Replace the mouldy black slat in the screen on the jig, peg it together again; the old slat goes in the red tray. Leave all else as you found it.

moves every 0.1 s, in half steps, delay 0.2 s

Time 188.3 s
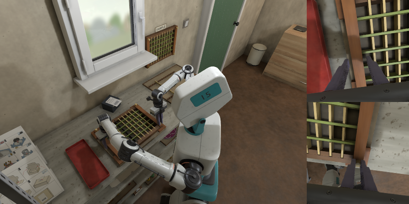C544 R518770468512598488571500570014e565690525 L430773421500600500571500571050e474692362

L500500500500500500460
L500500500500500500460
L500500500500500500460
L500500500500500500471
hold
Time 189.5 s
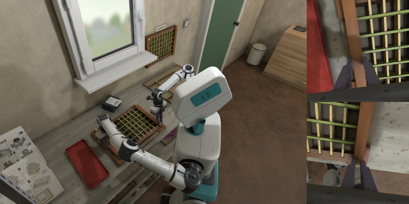C544 R518768468512598488571500570014e565690525 L430773421500600500571500571029e474691362

R497464497 L500478500
R486472484 L500474500
R470482468 L499474498
R453490455e431460473 L495474491
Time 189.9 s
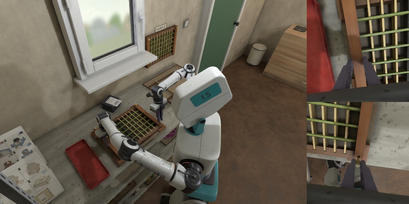C544 R517760467512599488571500570014e566688525 L430769421500600500571500571029e474690361

R442496444e420458464 L489474481
R436498438498500501500e416468459 L483482468
R435500434e416476453 L479490457
R432500432 L477496451
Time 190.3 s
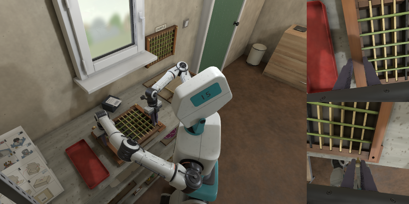C544 R507758456513598488571499571014e552680519 L429763418500600500571500571029e474687360

R433498434 L474498450e493490468
R435498434 L474500450
R435500434 L477498451
R433500434 L474498450
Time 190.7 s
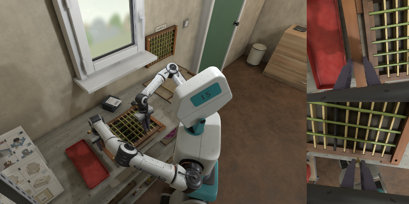C544 R492758441513598488571499571014e533676507 L423762407500600500571500571029e473685352

R433500434 L474500450
R433500434 L477500451
R433500436 L477500451
R433500436 L475498452
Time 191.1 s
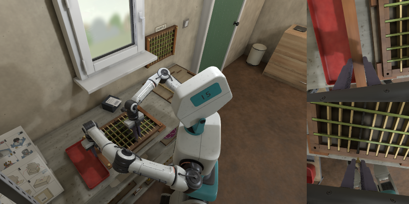C544 R477758426513598488571499571014e518676492 L418762396500600500571500571029e471684345

R435500436 L475500452
R436502438 L479500457
R440502443 L481500464
R449502450 L486500471
